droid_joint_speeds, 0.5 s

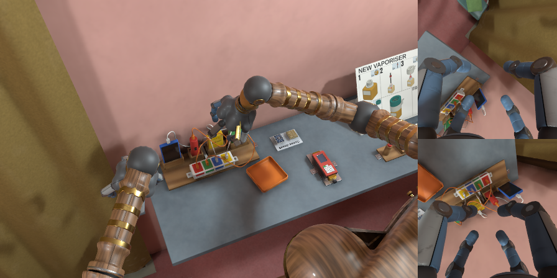R joints 16 57 -62 106 41 -103 55, 718 81 329, 40 19 -90, 89 14 43, 59, tips 0 -40 179, 40 0 178, 0 39 179, -40 0 178. L joints 77 82 -86 122 63 -86 -56, 661 453 339, 39 15 -91, 12 97 22, 90, tips 0 55 179, 55 0 178, 0 -55 179, -55 0 179. Torso joints 509. Base. Camera -44 514 1425, 54 -27 -80, -51 -86 -6

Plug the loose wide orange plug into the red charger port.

[0.01, -0.01, 0.00, 0.02, 0.00, 0.00, 0.00, 0.70, 0.000, 0.000, 0.000, 0.000, 0.000, 0.000, 0.000, 0.000, 0.000, 0.000, 0.000, 0.000, 0.00, 0.00, 0.00, 0.00, 0.00, 0.00, 0.00, 0.54, 0.000, 0.000, 0.000, 0.000, 0.000, 0.000, 0.000, 0.000, 0.000, 0.000, 0.000, 0.000, 0.000, 0.000, 0.000, 0.000]
